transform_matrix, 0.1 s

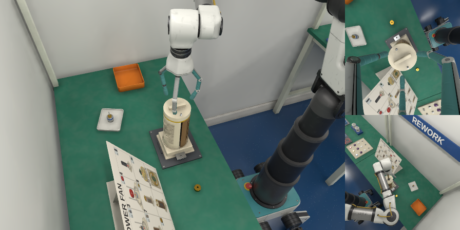R 480 -169 276, 0 0 -100, -54 84 0, 89, tips 0 -51 199, 44 25 200, -44 25 200. Base. Camera 701 428 979, -20 -60 -78, -96 29 3
matrix: -0.843 -0.538 0.000 0.480 -0.538 0.843 0.001 -0.169 0.000 0.001 -1.000 0.276; gripper: 0.089; thumb: 0.000 -0.051 0.199; index: 0.044 0.025 0.200; middle: -0.044 0.025 0.200
base: 0.000 0.000 0.000

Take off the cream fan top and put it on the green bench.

matrix: -0.843 -0.538 0.000 0.479 -0.538 0.843 0.002 -0.169 -0.001 0.001 -1.000 0.266; gripper: 0.113; thumb: 0.000 -0.063 0.199; index: 0.054 0.032 0.200; middle: -0.055 0.031 0.200
